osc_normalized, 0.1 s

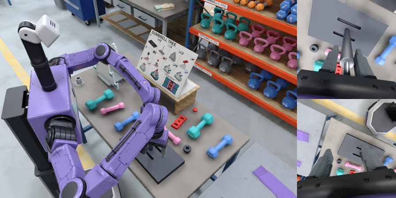R 410 -391 402, 0 0 -100, -84 54 0, 66. L 477 -141 255, 1 0 -100, -56 83 0, 38. Base. Camera 243 -871 1181, 21 69 -70, 95 -30 -1

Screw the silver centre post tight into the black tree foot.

[0.000, 0.000, 0.000, 0.000, 0.000, 0.000, -0.40, 0.002, -0.003, 0.000, 0.001, -0.001, 0.005, 0.69, 0.000, 0.000, 0.000]
